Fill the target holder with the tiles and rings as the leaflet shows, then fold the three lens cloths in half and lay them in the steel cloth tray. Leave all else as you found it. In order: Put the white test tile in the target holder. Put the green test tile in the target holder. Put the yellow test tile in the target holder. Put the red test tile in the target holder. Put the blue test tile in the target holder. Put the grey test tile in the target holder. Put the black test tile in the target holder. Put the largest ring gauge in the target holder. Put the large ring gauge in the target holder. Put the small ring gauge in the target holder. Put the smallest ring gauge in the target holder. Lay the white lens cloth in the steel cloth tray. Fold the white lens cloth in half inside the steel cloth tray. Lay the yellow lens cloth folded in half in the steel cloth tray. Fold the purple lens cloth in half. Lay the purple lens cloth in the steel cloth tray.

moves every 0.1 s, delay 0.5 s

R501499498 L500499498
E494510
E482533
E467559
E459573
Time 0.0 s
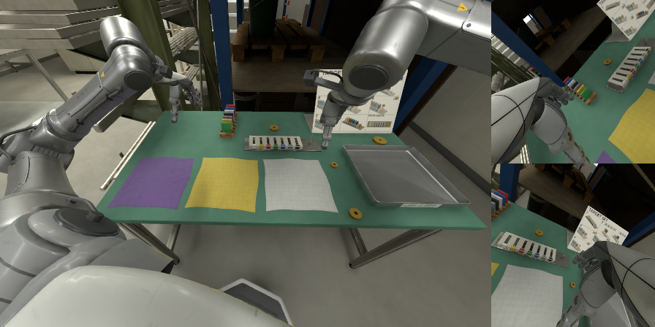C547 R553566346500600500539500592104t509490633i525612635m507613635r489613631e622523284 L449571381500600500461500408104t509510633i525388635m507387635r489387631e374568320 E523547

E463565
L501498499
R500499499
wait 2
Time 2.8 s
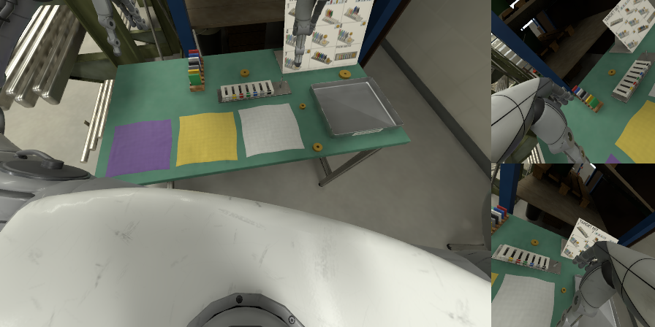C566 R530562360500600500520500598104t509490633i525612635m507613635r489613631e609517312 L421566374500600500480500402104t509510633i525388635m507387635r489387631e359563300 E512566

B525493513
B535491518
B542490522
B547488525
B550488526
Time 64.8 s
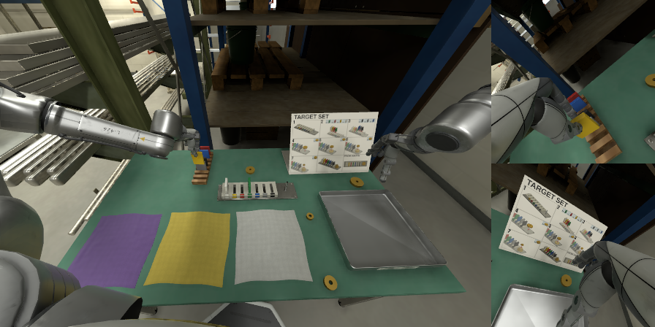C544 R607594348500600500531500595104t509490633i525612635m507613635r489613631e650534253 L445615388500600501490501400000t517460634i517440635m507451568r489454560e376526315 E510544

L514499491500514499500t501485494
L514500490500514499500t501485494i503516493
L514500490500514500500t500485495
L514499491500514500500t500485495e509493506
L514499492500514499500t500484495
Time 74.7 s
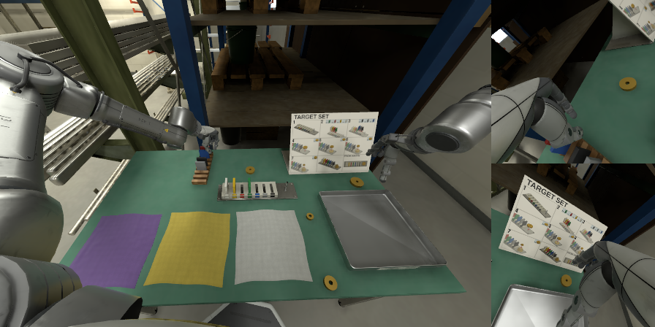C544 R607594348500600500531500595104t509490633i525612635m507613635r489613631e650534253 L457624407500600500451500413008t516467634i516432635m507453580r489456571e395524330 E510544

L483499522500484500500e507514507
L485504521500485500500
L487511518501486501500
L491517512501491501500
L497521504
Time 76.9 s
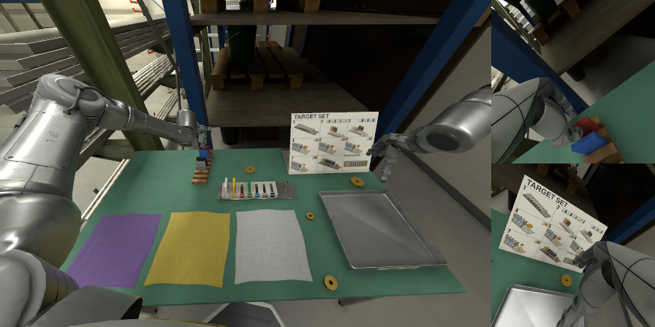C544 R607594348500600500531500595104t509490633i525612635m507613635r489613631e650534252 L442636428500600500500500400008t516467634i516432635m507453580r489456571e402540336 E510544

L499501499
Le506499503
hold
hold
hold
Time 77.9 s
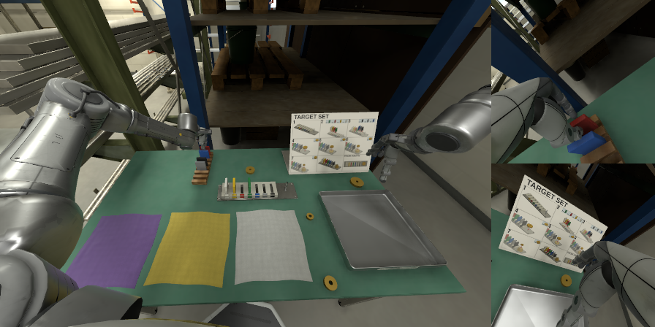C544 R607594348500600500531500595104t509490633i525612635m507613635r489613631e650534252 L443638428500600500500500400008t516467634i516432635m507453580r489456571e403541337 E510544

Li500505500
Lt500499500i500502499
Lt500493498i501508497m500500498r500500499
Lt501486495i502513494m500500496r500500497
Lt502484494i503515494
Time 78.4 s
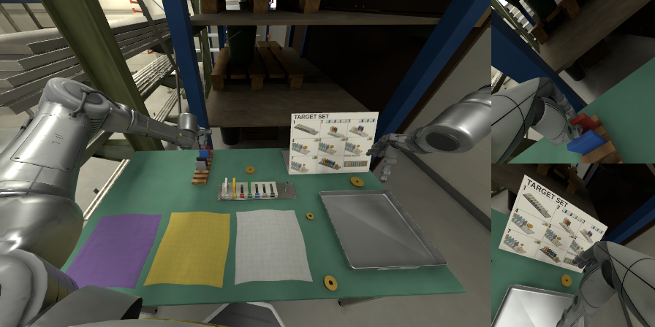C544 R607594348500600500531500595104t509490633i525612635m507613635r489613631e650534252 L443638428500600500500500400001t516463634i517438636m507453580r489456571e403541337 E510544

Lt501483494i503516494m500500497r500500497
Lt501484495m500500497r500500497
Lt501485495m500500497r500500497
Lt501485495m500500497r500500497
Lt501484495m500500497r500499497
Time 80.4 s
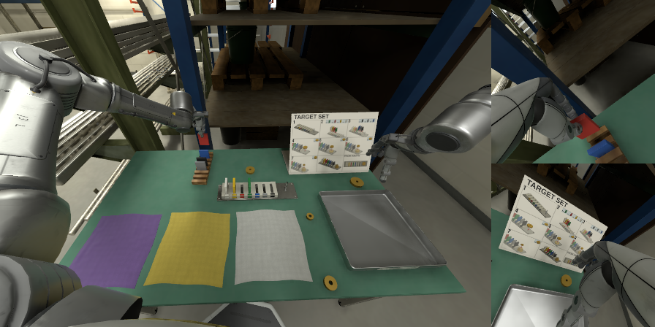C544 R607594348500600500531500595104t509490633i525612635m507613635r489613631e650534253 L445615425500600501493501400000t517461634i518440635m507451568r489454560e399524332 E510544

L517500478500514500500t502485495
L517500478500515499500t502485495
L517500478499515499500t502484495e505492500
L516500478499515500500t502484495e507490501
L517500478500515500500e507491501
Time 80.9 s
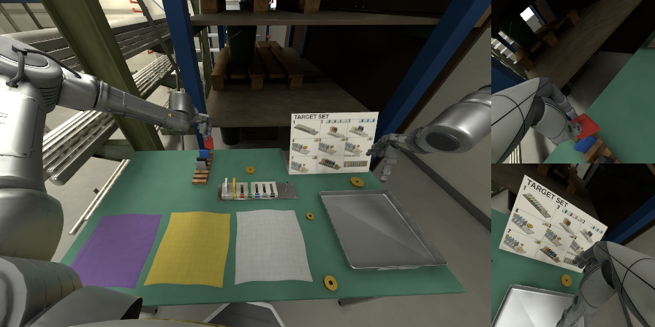C544 R607594348500600500531500595104t509490633i525612635m507613635r489613631e650534253 L454614414500600500466500406000t517461634i518440635m507451568r489454560e395521329 E510544

L517500478500514499500e506494501
L517500478499514499500e505497502
L516500477499514500500e506495502
L516499478500514500500e509493503
L517500478500515500500e510493503
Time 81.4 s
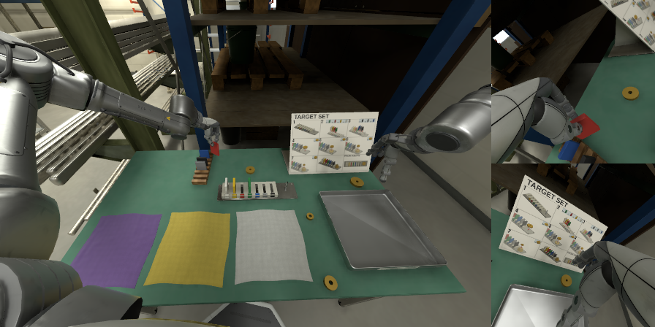C544 R607594348500600500531500595104t509490633i525612635m507613635r489613631e650534253 L463615403500600500442500418000t517461634i518440635m507451568r489454560e395518328 E510544

L517499478499515500500e512493504
L517500477499514500500e514492505
L517500478500514500500e514492505
L517500478500514500500e513495505
L517501477499514500500e510500505
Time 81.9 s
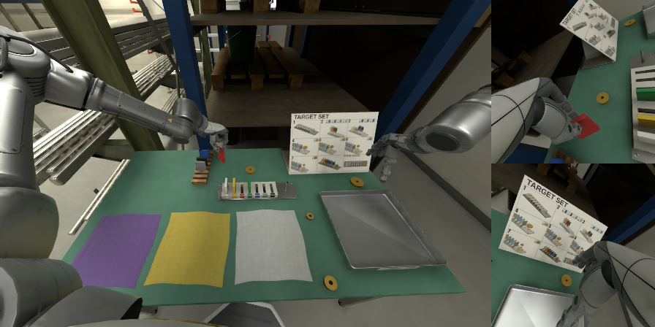C544 R607594348500600500531500595104t509490633i525612635m507613635r489613631e650534253 L472615393500600501424500435000t517461634i518440635m507451568r489454560e396517328 E510544

L517500476499515500500e505507505
L517500477500515500500
L517500477500515500500
L517500477500514500500
L515507479500513500500
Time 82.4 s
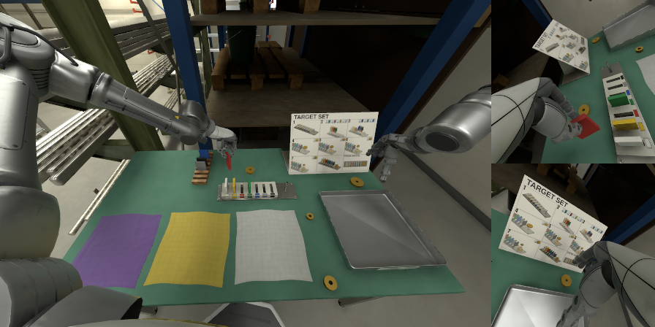C544 R607595348500600500531500595104t509490633i525612635m507613635r489613631e650534253 L481615382500600501410500457000t517461634i518440635m507451568r489454560e400514329 E510544

L514515482499512500500
L509523487499508500500
L503526494e509517509
L500524498500501499500e509514508
L499520498e506513506
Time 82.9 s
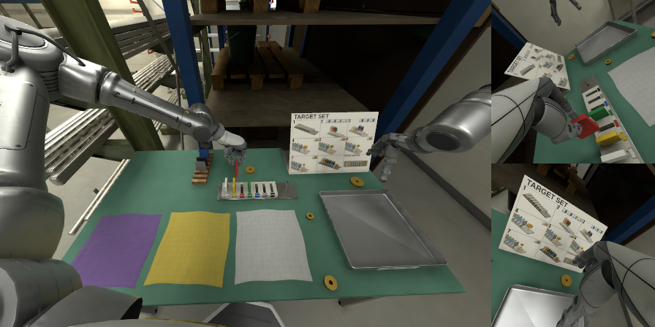C544 R607594348500600500531500595104t509490633i525612635m507613635r489613631e650534253 L491615369500600501401500486000t517461634i518440635m507451568r489454560e402518332 E510544

L499514498
L498509499
L499504499
hold
hold
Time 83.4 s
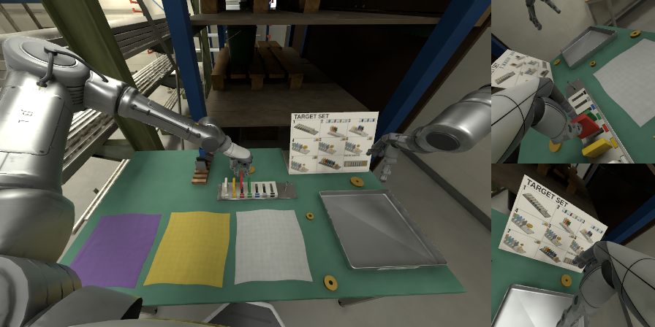C544 R607594348500600500531500595104t509490633i525612635m507613635r489613631e650534253 L495628365500600499400500496000t517461634i518440635m507451568r489454560e406526336 E510544

hold
L499500499501498498500
L498501499501495496500e496502499
L498501499500495496500
L498502498e492512499
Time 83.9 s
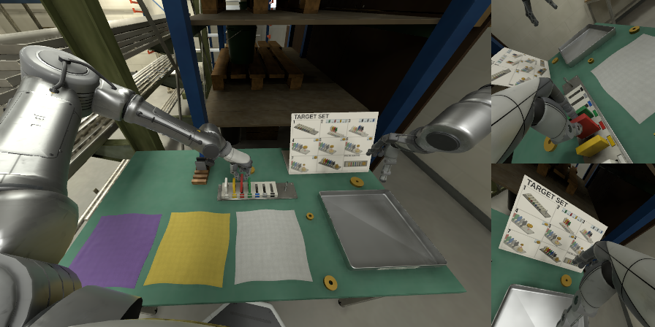C544 R607594348500600500531500595104t509490633i525612635m507613635r489613631e650534253 L495632365500600499400500496000t517461634i518440635m507451568r489454560e407527336 E510544

L499502498
L499502498
L500502498
L500503497
L500503498
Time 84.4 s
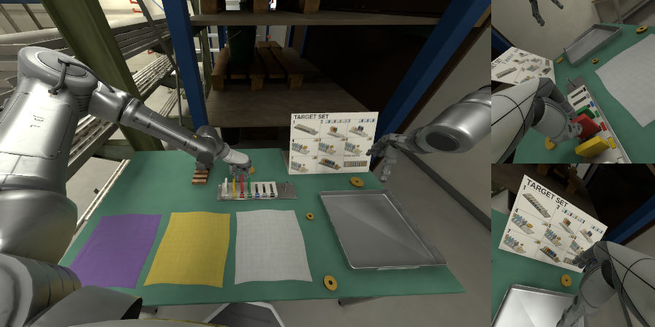C544 R607594348500600500531500595104t509490633i525612635m507613635r489613631e650534253 L495632366505600500401504491000t517461634i518440635m507451568r489454560e404529336 E510544

L499504498
L499504498
L499505498
L500505498
L500505498
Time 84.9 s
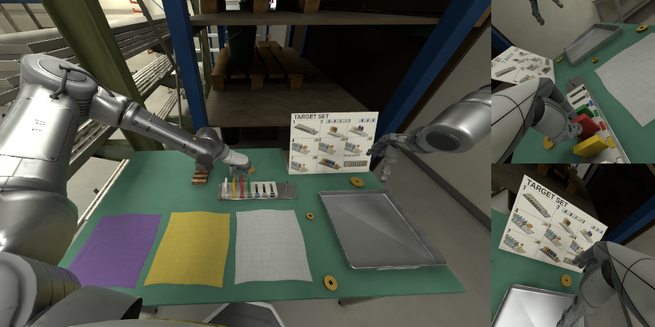C544 R607594348500600500531500595104t509490633i525612635m507613635r489613631e650534253 L494634366505600500401505491000t517461634i518440635m507451568r489454560e404531336 E510544

L500504498
L499504498
L499503498
hold
L500500498
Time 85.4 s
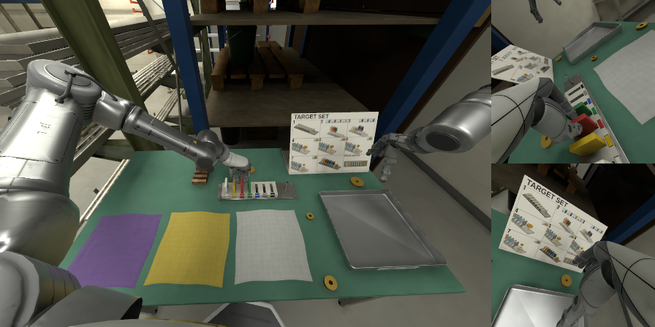C544 R607594348500600500531500595104t509490633i525612635m507613635r489613631e650534253 L495637366505600500401505491000t517461634i518440635m507451568r489454560e404533336 E510544

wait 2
Lt503485495i501513495
Lt502493498i501506498
Lt500501500i501500500
Li501500500
Lt500501500i500499500
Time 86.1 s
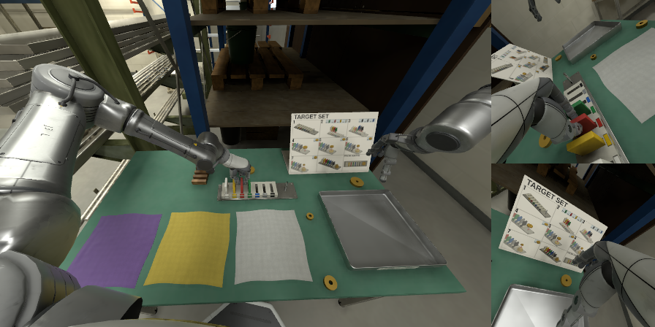C544 R607594348500600500531500595104t509490633i525612635m507613635r489613631e650534253 L495638366505600500401505491000t517461634i518440635m507451568r489454560e404535337 E510544

Lt500501500
Lt500502500i500498500
Lt500503500i500497500
hold
Lt500501500i499497500m500500502r500502504
Lm500502508r500503507
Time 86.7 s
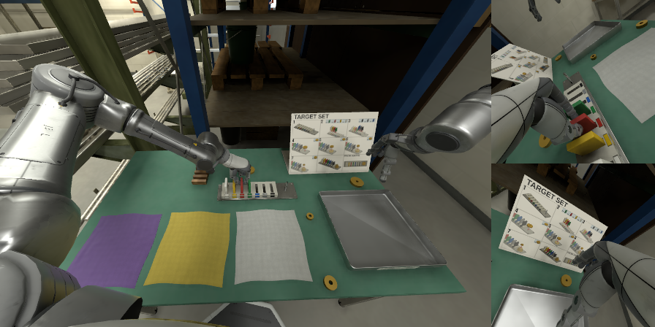C544 R607594348500600500531500595104t509490633i525612635m507613635r489613631e650534253 L494638366505600500401505491002t516463634i518438636m507451568r489454560e404535337 E510544

L500498498m500501505r500503507
L499496498m500501508r500501506
L499492498i499500500m500500506r500500505e497503499
L500489498e495502498
L499488498
L500488498m499500501
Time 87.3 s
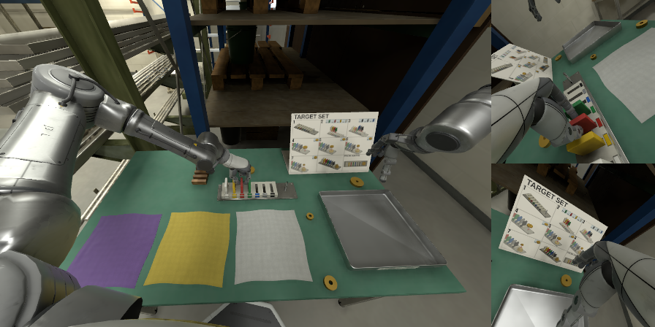C544 R607594348500600500531500595104t509490633i525612635m507613635r489613631e650534253 L495638366505600500401505491006t516465634i517434636m507453572r489456565e404535337 E510544

L500489498
L500492498
L499496498
L499498498
hold
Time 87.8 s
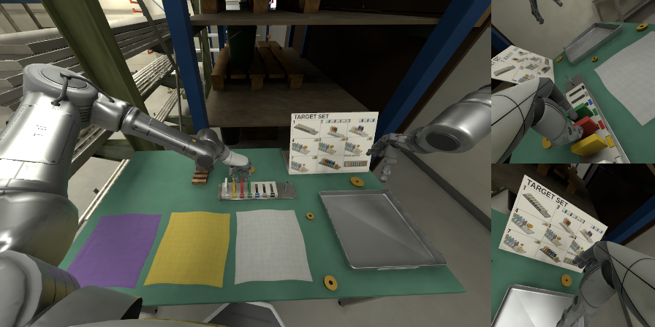C544 R607594348500600500531500595104t509490633i525612635m507613635r489613631e650534253 L494634366505600500401505491006t516465634i517434636m507453579r489457571e402534335 E510544

hold
hold
hold
hold
L500500498
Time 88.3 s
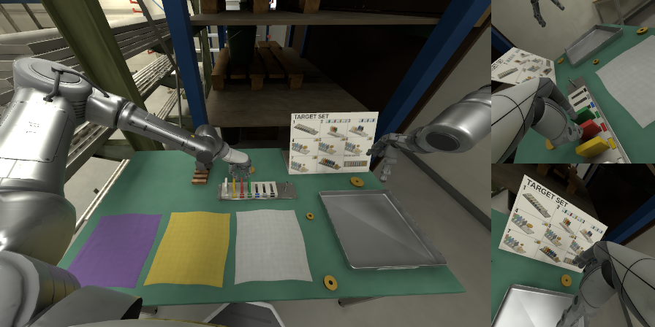C544 R607594348500600500531500595104t509490633i525612635m507613635r489613631e650534253 L494631366505600500401505491006t516465634i517434636m506453580r489457571e401532335 E510544

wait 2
L496497501500497500500i500499500
L492494505500494500500t500504500i500496500
L486490512500490500500t499506500i500493500
L481486517500485500500
L478485519500483500500
L478487520500483500500
L478492521500482500500
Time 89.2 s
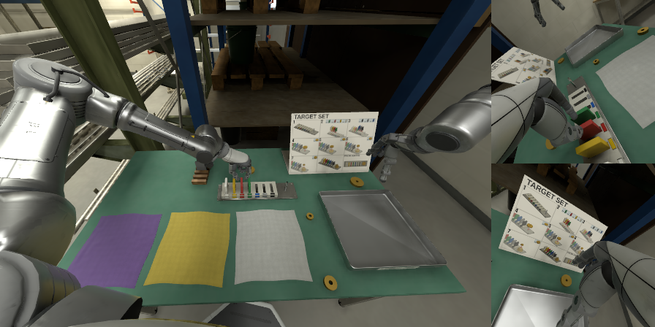C544 R607594348500600500531500595104t509490633i525612635m507613635r489613631e650534253 L494630366505600500401504488006t516466634i517434636m506453580r489457571e400531334 E510544

L479496520500482501500
L478498520500483501500
L478499520500483500500
L478499521501483500500
L479499520501483500500
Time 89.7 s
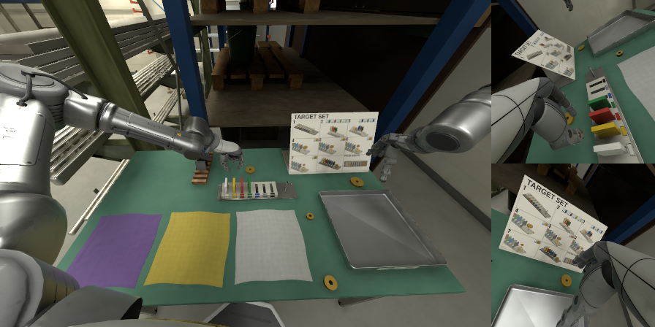C544 R607594348500600500530500595104t509490633i525612635m507613635r489613631e650534253 L485624375504600500407504464015t515471634i517427636m506453580r489457571e391533329 E510544

L479499520500483501500
L478499521500483501500
L478499521500483500500
L478500520500482501500
L479499520500482501500e502502502
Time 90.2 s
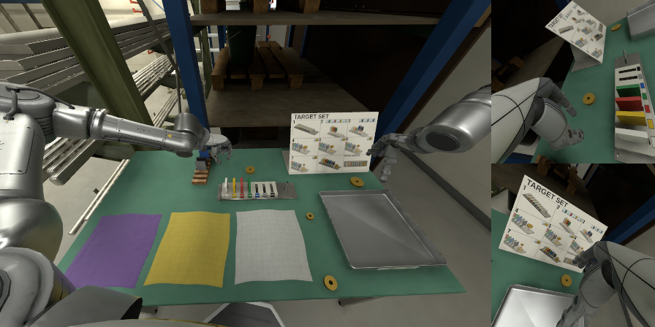C544 R607594348500600500531500595104t509490633i525612635m507613635r489613631e650534253 L472623388503600501426503433015t515471634i517427636m506453580r489457571e383540325 E510544

L479499520500483501500
L478499520500483501500
L478499520501483501500
L479499520501483501500
L479500520500483501500
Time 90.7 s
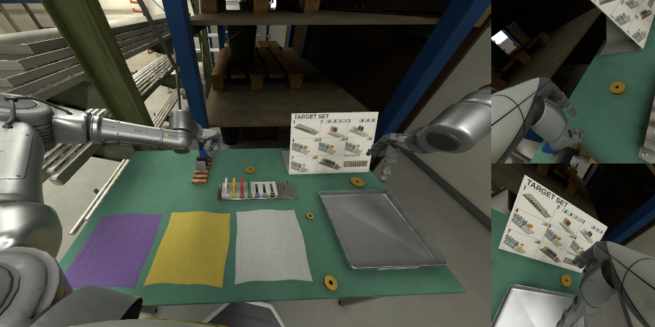C544 R607594348500600500531500595104t509490633i525612635m507613635r489613631e650534253 L460623400502600500452501413015t515471634i517427636m506453580r489457571e382543324 E510544

L480503519500484501500
L483508517500486501500
L489514510501491500500
L496519504501496500500
L498516500
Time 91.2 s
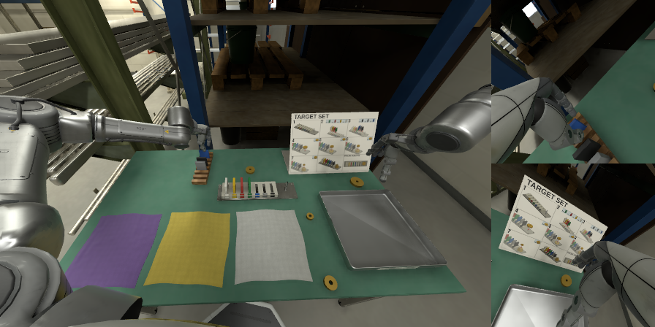C544 R607594348500600500531500595104t509490633i525612635m507613635r489613631e650534253 L450623410501600501479501402015t515471634i517427636m506453580r489457571e383544325 E510544

L500510499
Le505500504
L500500499
hold
hold
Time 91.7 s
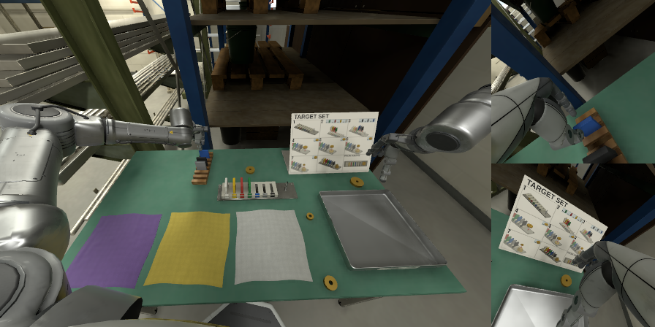C544 R607594348500600500531500595104t509490633i525612635m507613635r489613631e650534252 L442630418500600500500500400015t515471634i517427636m506453580r489457571e386551327 E510544

L500501500
L500503501
L500504502
L500505503
L500506503
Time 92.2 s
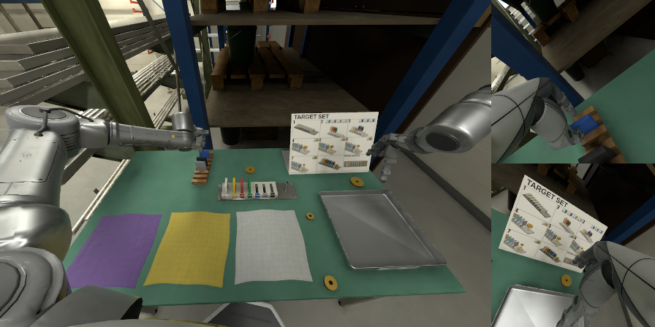C544 R607594348500600500531500595104t509490633i525612635m507613635r489613631e650534253 L442632418500600500499501400015t515471634i517427636m506453580r489457571e387551328 E510544

L500507502
L500507501500500500500
L499507499
L499505499
L499503499
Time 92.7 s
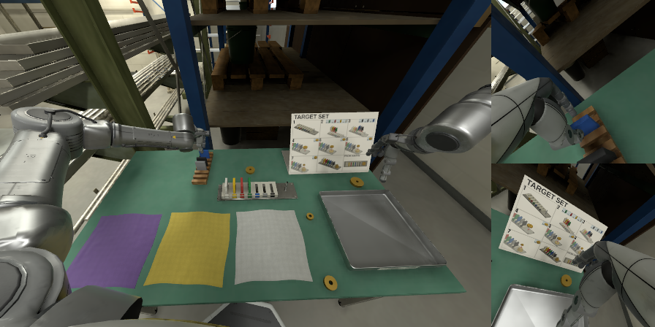C544 R607594348500600500531500595104t509490633i525612635m507613635r489613631e650534253 L443634419500600500499500400015t515471634i517427636m506453580r489457571e388552328 E510544

hold
hold
hold
hold
Lt500498500i499503500
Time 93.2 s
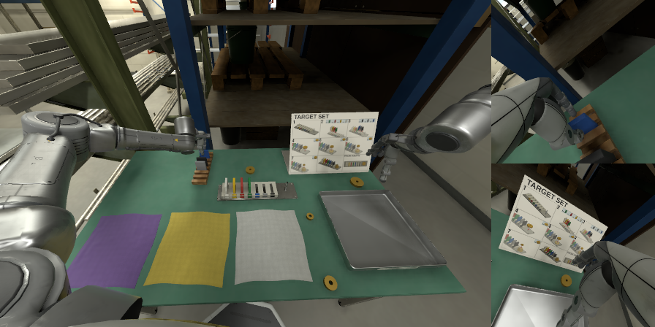C544 R607594348500600500531500595104t509490633i525612635m507613635r489613631e650534253 L443639420500600500499500400015t515471634i517427636m506453580r489457571e389555329 E510544

Lt501495500i500506500
Lt501495500
Lt501496500i501507499
Lt500496500i500506499
Li500506500
Lt501496500
Lt501496500i501504500
Lt501496500i501506500
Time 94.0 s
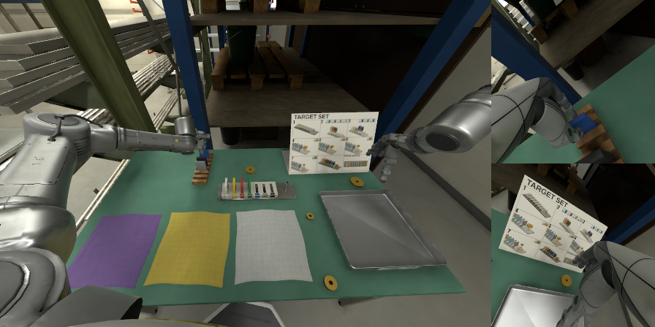C544 R607594348500600500531500595104t509490633i525612635m507613635r489613631e650534253 L442639420500600500499500400008t516467634i517433636m506453580r489457571e389555329 E510544

Lt500497499i501505498
Lt501491497i502511496m500500498r500500498
Lt502484494i503516492m501500496r500500497
L500499499t502483494r500500497
Lt501483494i502517493m500500497r500500497
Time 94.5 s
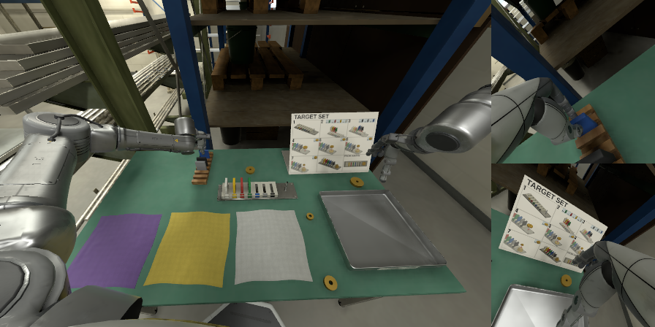C544 R607594348500600500531500595104t509490633i525612635m507613635r489613631e650534253 L442639420500600500499500400000t516463634i517439636m506453580r489457571e389555329 E510544

Lt502484495m500500497r500500497
Lt502484495m500500497r500500497
Lt502484494m500500497r500500497
Lt502483494m500500497r500499497
Lt502483494m500500497r500499497
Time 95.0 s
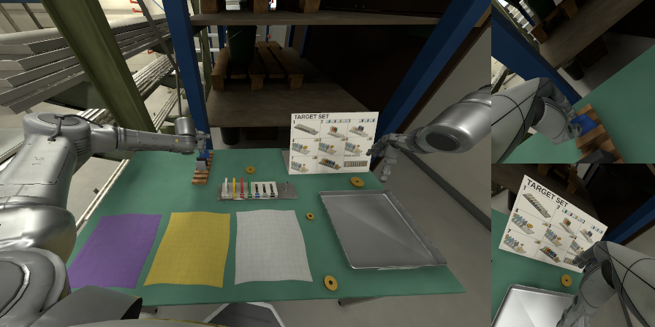C544 R607594348500600500531500595104t509490633i525612635m507613635r489613631e650534252 L443639420500600500499500400000t517461634i518441635m507453576r489457568e389555329 E510544

Lt502483494m500500497
L500498499t502483494m500499497r500499498
Lt502483494
Lt502483494m500499498r500499499
Lt502483494r500498499
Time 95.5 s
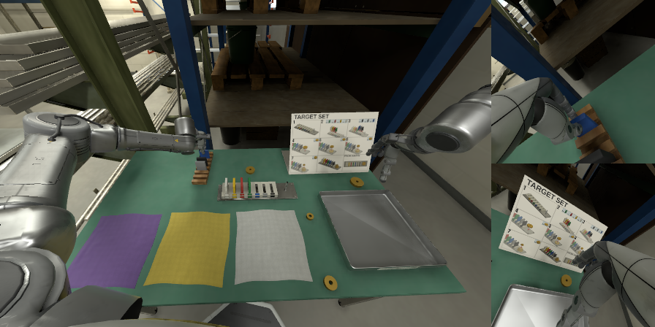C544 R607594348500600500531500595104t509490633i525612635m507613635r489613631e650534252 L443639420500600500499500400000t517462634i517441635m507453572r489456563e389555329 E510544

Lt502483494
L499497499t502483494
L499494499t502483494
L500487499t502483494
L500478499t502483494
L499471499t502483494
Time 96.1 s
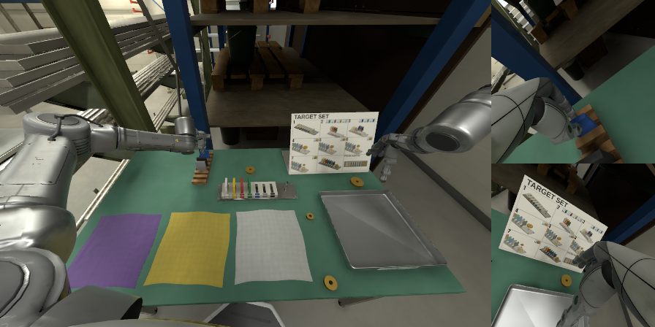C544 R607594348500600500531500595104t509490633i525612635m507613635r489613631e650534252 L443639420500600500499500400000t517461634i517441635m507451568r489454560e389555329 E510544

L500466499t502483494
L501464498499501501500t502483494
L503463497t502483494e500477499
L508470493500505500500t502483494e500482499
L515481487500510500500t502483494e499487498
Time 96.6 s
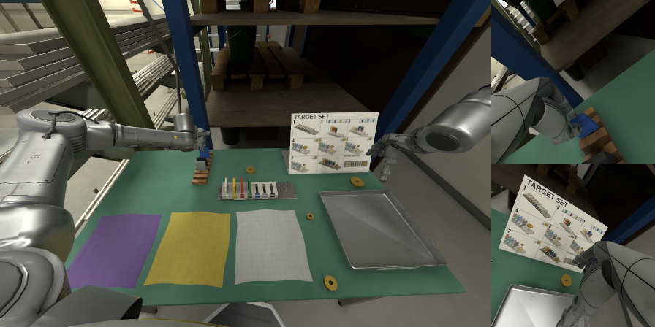C544 R607594348500600500531500595104t509490633i525612635m507613635r489613631e650534252 L443633420500600500499500400000t517461634i517441635m507451568r489453560e388552329 E510544

L521492482499513500500t502483494
L522497481499515500500t502483494
L522500481500515500500t502483494
L522500481500514499500t502483494
L523500481499514499500t502483494
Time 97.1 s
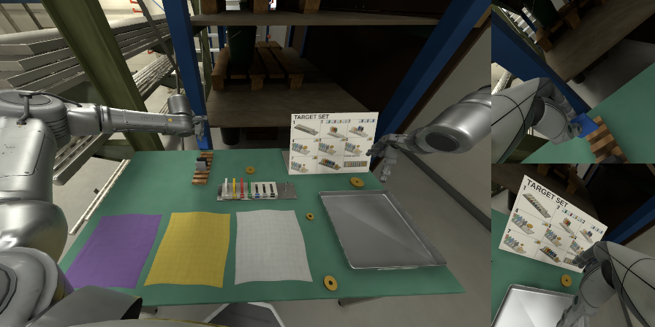C544 R607595348500600500531500595104t509490633i525612635m507613635r489613631e650534253 L444616419500600500496500400000t517461634i517441635m507451568r489453560e386542327 E510544

L523500481499515500500t502483494
L523499481500515500500t502483494
L522499481500515499500t502483494e506496504
L522499481500515499500t502483494
L522500481500514500500t502483494
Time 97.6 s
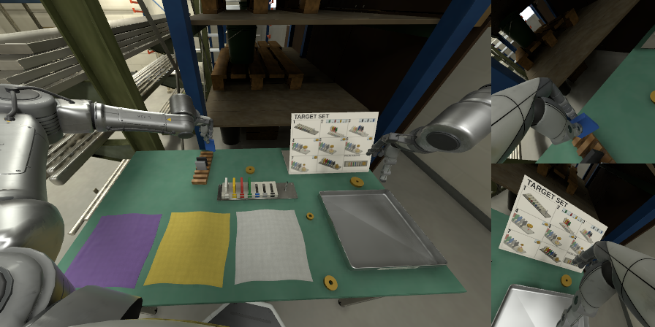C544 R607594348500600500531500595104t509490633i525612635m507613635r489613631e650534253 L457614409500600500468500405000t517461634i517441635m507451568r489453560e385539326 E510544

L522500481499514500500t502483494
L522499481499514499500t502483494
L523500481499515499500t502483494
L523500481500515500500t502483494
L522499481500514500500t502483494
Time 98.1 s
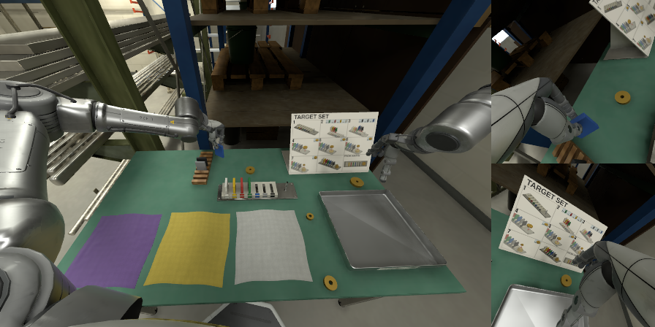C544 R607595348500600500531500595104t509490633i525612635m507613635r489613631e650534253 L470615399500600500443500418000t517461634i517441635m507451568r489453560e387538327 E510544

L522500481500514500500t502483494e512495507
L522500481500515499500t502483494e515493508
L522499481499515499500t502483494
L522499481499514500500t502483494
L523499481500514500500t502483494
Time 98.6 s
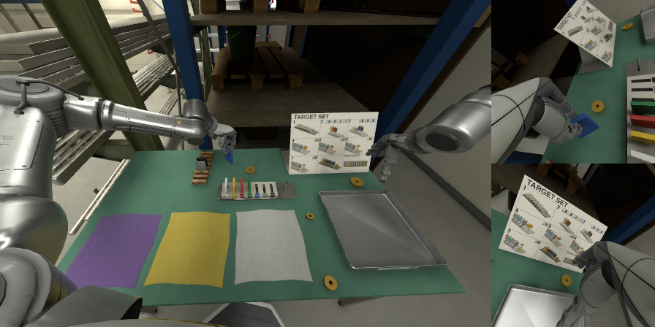C544 R607594348500600500531500595104t509490633i525612635m507613635r489613631e650534253 L482615389499600500423500437000t517461634i517441635m507451568r489453560e391536330 E510544

L522500481500514500500t502483494
L522499481500515500500t502483494
L522499481500515500500t502483494
L522500480499514500500t502483494
L521505481499514500500t502483494
